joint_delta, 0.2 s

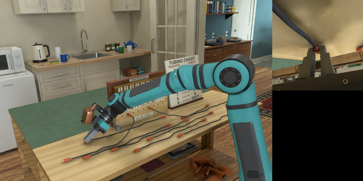R joints 41 10 106 55 48 -89, 718 -394 19, 72 19 -67, -25 97 0, 11. Base. Camera 610 638 568, -13 -95 -30, -99 14 -4

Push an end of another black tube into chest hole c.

R498482482482501549489 B500500500
